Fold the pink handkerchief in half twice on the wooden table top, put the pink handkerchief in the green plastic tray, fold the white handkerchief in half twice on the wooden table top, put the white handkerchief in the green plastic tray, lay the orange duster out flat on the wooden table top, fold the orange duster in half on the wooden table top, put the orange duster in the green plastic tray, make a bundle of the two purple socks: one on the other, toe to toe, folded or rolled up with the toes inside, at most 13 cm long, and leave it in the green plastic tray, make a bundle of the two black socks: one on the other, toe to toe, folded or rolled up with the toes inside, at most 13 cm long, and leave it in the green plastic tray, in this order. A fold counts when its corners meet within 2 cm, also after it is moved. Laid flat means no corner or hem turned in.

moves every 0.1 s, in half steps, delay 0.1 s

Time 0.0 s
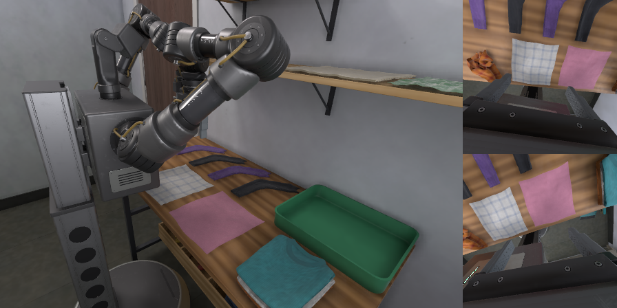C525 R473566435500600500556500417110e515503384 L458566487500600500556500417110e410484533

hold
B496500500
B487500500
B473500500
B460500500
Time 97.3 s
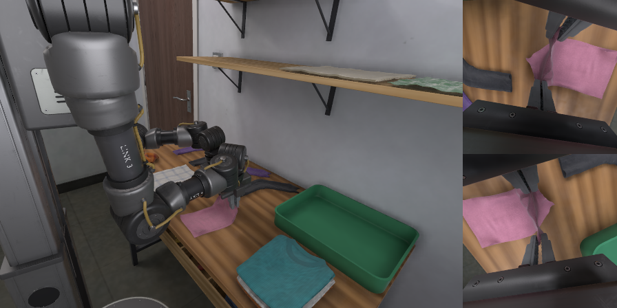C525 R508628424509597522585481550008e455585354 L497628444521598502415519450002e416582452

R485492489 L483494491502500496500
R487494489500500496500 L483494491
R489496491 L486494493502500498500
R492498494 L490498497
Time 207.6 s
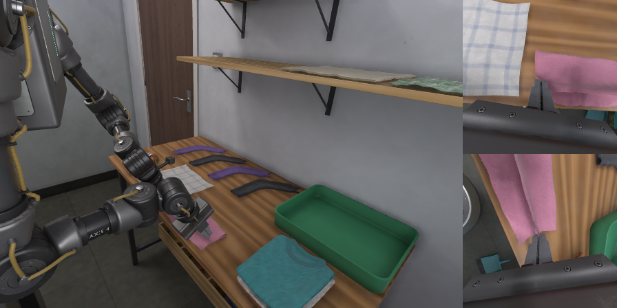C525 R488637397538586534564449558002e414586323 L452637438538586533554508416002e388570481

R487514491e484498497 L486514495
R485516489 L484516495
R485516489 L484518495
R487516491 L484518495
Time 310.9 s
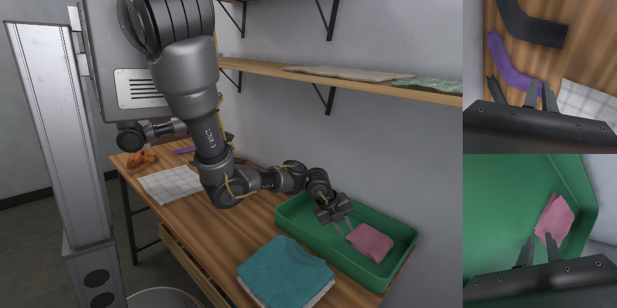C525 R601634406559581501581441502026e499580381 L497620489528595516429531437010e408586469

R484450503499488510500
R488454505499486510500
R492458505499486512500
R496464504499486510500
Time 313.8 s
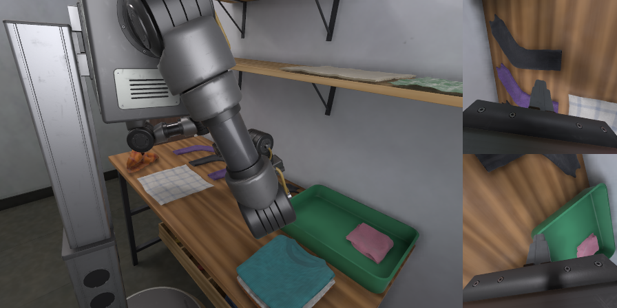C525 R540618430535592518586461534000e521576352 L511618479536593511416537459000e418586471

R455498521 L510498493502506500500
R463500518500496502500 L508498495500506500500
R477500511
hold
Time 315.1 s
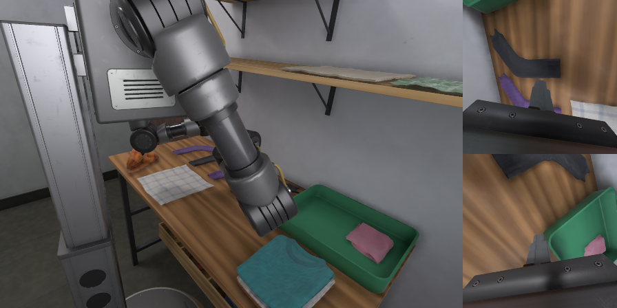C525 R531617427533593517587463531000e518575347 L515618471537593507413537468000e423586470

B484501442
R500498498 B482501435
L500498498 B481501429
L500498498 B480501423
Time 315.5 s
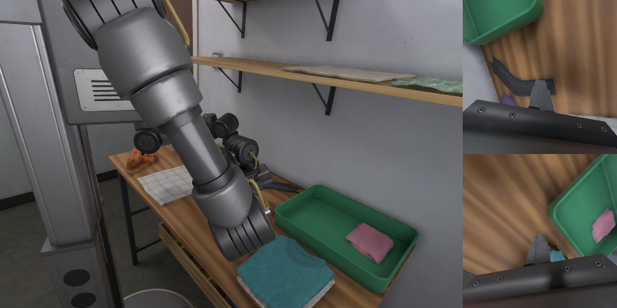C525 R529617409535593513591463518000e505575334 L519618455538593502409537481000e427586468

B478502421
B477502418
R498500500 B477502417
B477502416
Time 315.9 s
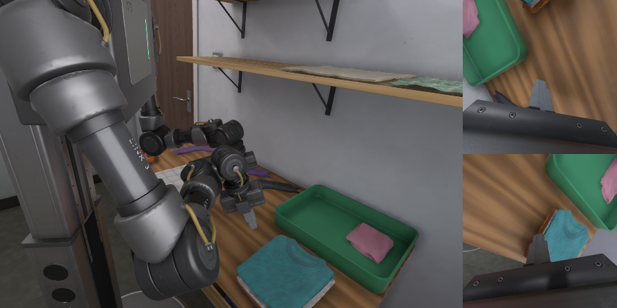C525 R520617383537593504593463497000e480574315 L522618429537593493407537502000e435586463

B477502417
B478502420
B480502425
B481502430
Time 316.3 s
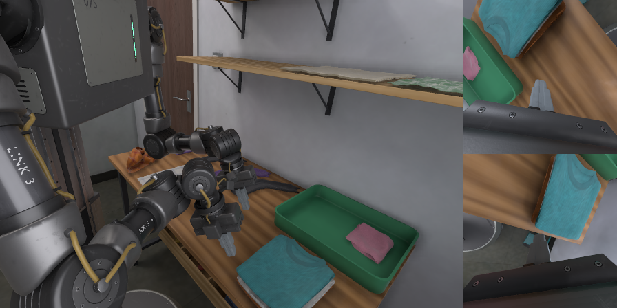C525 R502617355537593494589463472000e442575300 L516618400534593484411537527000e442586455

B482501436
B484501443
L500500502 B487501450
B489501458
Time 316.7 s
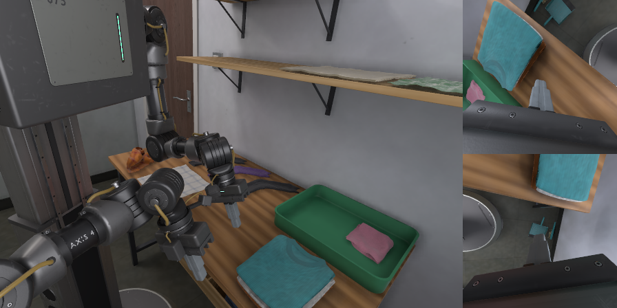C525 R488617342536593488583463458000e423575297 L509618384531593479417537541000e445586450

R502500500 B491501469
L502502502 B494501478
R502500502 B497501489
R504500502 L502500504 B499501499
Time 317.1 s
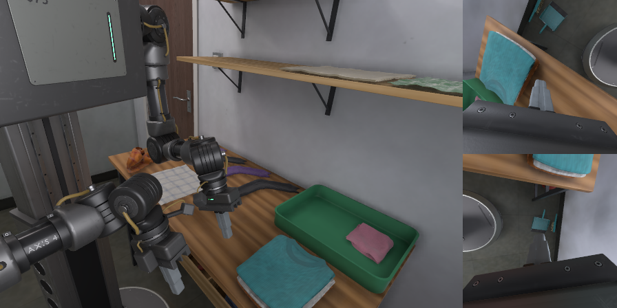C525 R478617335534593485578463450000e409575297 L503618374529593476421537549000e446586447

B499501508
B497501516
B495500525
B493500534
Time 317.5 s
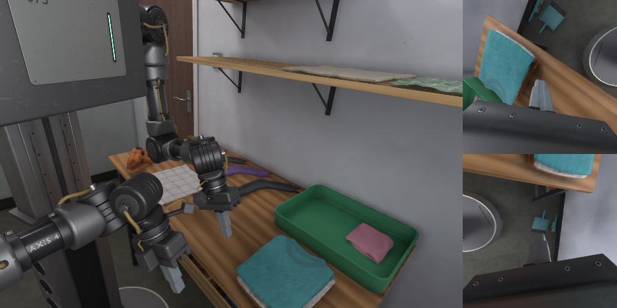C525 R479617336534593485579463451000e410575297 L503618376529593476421537548000e444586448

R498498504 B492500542
L500500502 B490500549
R502500502 B488500557
L500500502 B487500563
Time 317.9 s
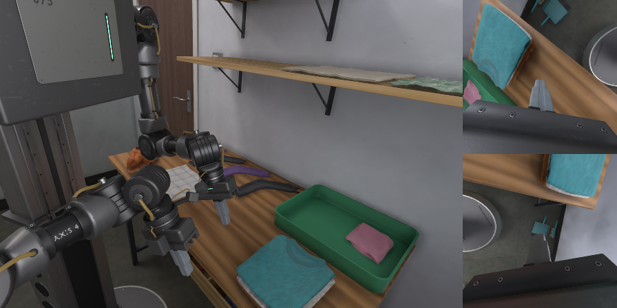C525 R482617348536593489584463461000e419574301 L502618390531593479416537539000e435586455

B486500570
B485499575
B484499581
B483499585
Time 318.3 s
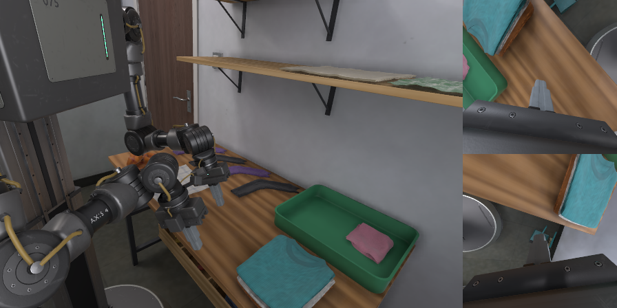C525 R485617367537593496590463477000e431575310 L497618413535593485410537523000e419586464

R500500502 B483499586
B482499589
R498500500500498500500 B482499591
B481499593
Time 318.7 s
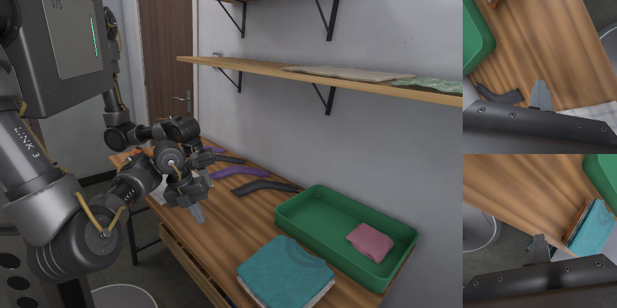C525 R484617393537593505593463499000e445575324 L484618439537593494407537501000e397586470

B482499591
B482499591
B482499588
L500500500 B482499585
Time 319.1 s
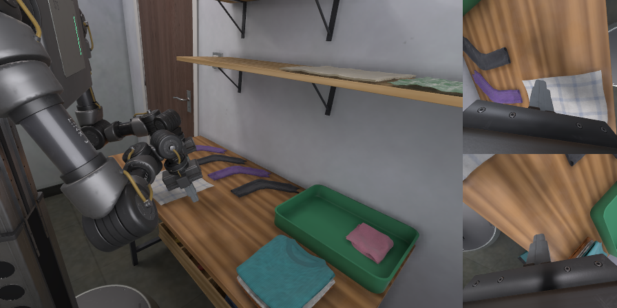C525 R476617418535593514590463523000e455575342 L464618463538593503410537478000e372586471

B483499582
B485499577
B486499570
R502500500 B487499564
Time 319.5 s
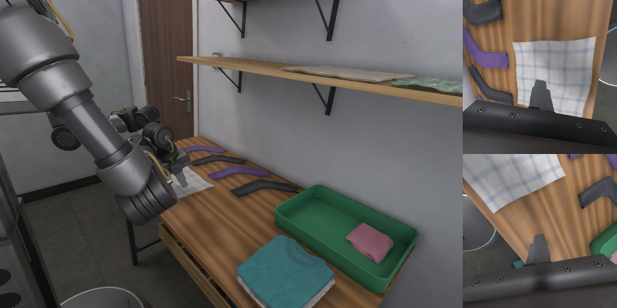C525 R463617438531593522582463543000e460575359 L441618480536593512417537458000e350586467

B488499557
B490499550
R500500498 B491499541
L502500500 B493500533
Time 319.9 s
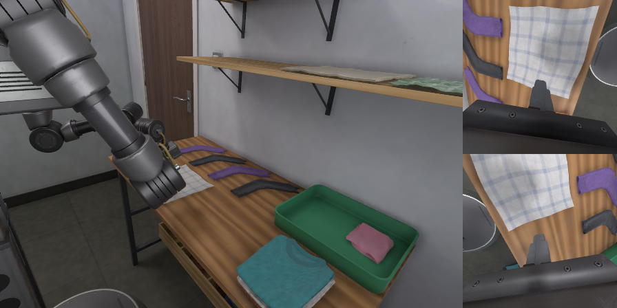C525 R451617451527593526574463556000e461575373 L423618489533593518426537445000e335586460

R502500498500502500500 B495500524
L504500498 B497500516
hold
hold
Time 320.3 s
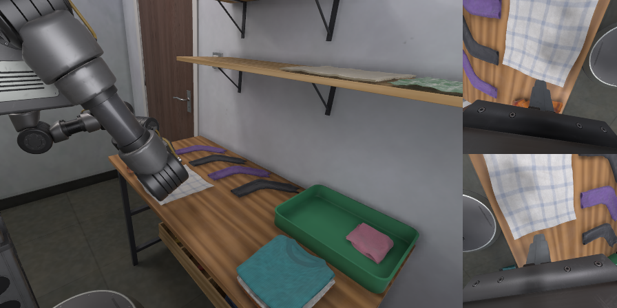C525 R445617456525593528570463561000e462574379 L414618491532593520430537439000e328586457

hold
R500510500498500502500 L500512500498500502500 B500500500
R500524500496500504500 L500524500496500506500
R498536500494500508500 L500536500494500508500
